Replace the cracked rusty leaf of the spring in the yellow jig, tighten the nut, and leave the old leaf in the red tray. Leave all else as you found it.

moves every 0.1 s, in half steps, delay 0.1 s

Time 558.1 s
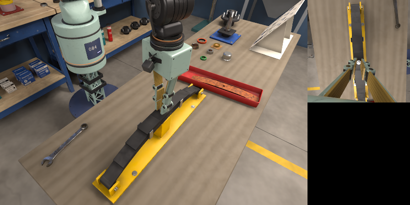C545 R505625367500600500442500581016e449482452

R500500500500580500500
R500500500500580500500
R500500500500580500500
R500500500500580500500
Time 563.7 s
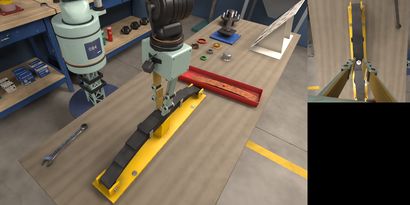C545 R505626366500600500428500570026e449482452

R500500500500420500500
R500500500500422500500
R500500500500422500500
R500500500500420500500
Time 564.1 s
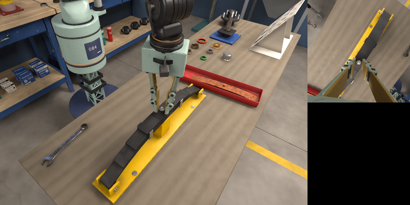C545 R505626367500600500401500516026e449482452

R500500500500420500500
R500500500500430500500
R500500500500462500500
R500500500500490500500
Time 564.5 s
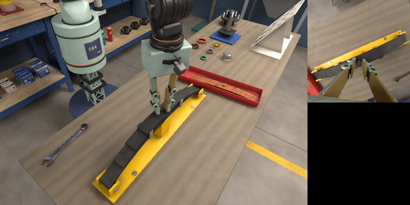C545 R505626366500600500408500462026e449482452

R500500500
R500500500500502500474
hold
R500500500500500500500
hold
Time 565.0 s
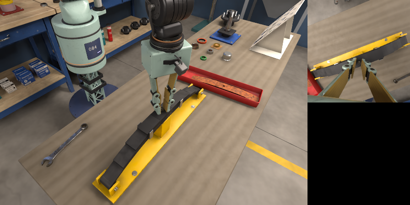C545 R505626367500600500408500461017e449482452

hold
hold
hold
hold
R500500500500534500500
